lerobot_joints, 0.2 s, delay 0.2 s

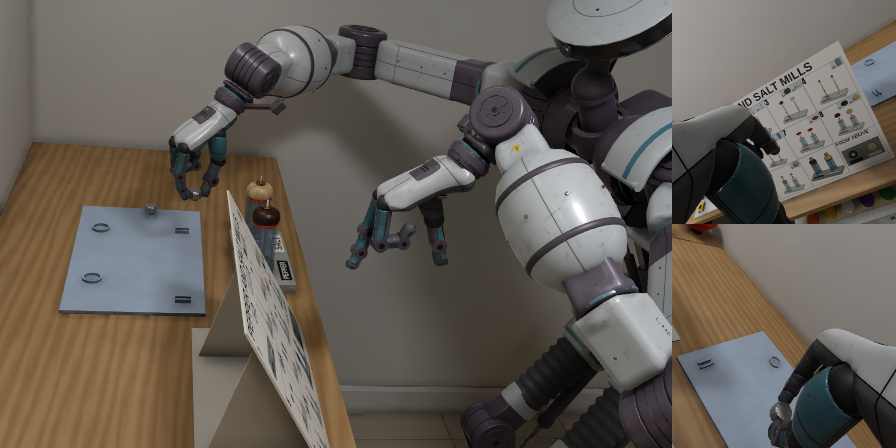R joints 115 60 -83 107 69 -61 33, 781 -254 157, 2 -1 -100, 95 32 1, 10, tips 22 36 153, 24 77 154, 9 56 79. L joints 88 56 -36 140 62 -108 62, 563 211 251, 0 0 -100, -100 0 0, 83, tips 22 14 152, 22 -126 154, 8 -54 93. Torso joints 413. Base. Camera 1065 1231 809, -33 -85 -42, -94 30 13
{"right_j1.pos": 115.3, "right_j2.pos": 59.8, "right_j3.pos": -83.4, "right_j4.pos": 107.1, "right_j5.pos": 68.8, "right_j6.pos": -61.4, "right_j7.pos": 33.1, "right_grip.pos": 9, "right_thumb_x.pos": 21.5, "right_thumb_y.pos": 35.6, "right_thumb_z.pos": 152.8, "right_index_x.pos": 23.5, "right_index_y.pos": 77.2, "right_index_z.pos": 154.3, "right_middle_x.pos": 9.0, "right_middle_y.pos": 55.8, "right_middle_z.pos": 78.7, "left_j1.pos": 88.5, "left_j2.pos": 55.5, "left_j3.pos": -35.8, "left_j4.pos": 139.6, "left_j5.pos": 62.2, "left_j6.pos": -108.0, "left_j7.pos": 62.4, "left_grip.pos": 70, "left_thumb_x.pos": 21.5, "left_thumb_y.pos": 13.8, "left_thumb_z.pos": 151.9, "left_index_x.pos": 21.9, "left_index_y.pos": -125.5, "left_index_z.pos": 154.1, "left_middle_x.pos": 8.1, "left_middle_y.pos": -53.9, "left_middle_z.pos": 93.1, "t1.pos": 413.0, "forward.pos": 0.0, "left.pos": 0.0, "turn_left.pos": 0.0}

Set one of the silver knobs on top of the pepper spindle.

{"right_j1.pos": 117.9, "right_j2.pos": 63.2, "right_j3.pos": -82.3, "right_j4.pos": 119.9, "right_j5.pos": 70.7, "right_j6.pos": -65.7, "right_j7.pos": 37.9, "right_grip.pos": 0, "right_thumb_x.pos": 22.3, "right_thumb_y.pos": 44.2, "right_thumb_z.pos": 150.9, "right_index_x.pos": 24.7, "right_index_y.pos": 69.9, "right_index_z.pos": 152.4, "right_middle_x.pos": 9.0, "right_middle_y.pos": 55.8, "right_middle_z.pos": 78.6, "left_j1.pos": 88.6, "left_j2.pos": 55.5, "left_j3.pos": -35.8, "left_j4.pos": 139.6, "left_j5.pos": 62.2, "left_j6.pos": -108.1, "left_j7.pos": 62.4, "left_grip.pos": 70, "left_thumb_x.pos": 21.5, "left_thumb_y.pos": 13.6, "left_thumb_z.pos": 151.9, "left_index_x.pos": 21.7, "left_index_y.pos": -129.6, "left_index_z.pos": 152.5, "left_middle_x.pos": 8.1, "left_middle_y.pos": -53.9, "left_middle_z.pos": 93.4, "t1.pos": 412.3, "forward.pos": 0.1, "left.pos": 0.1, "turn_left.pos": 0.0}
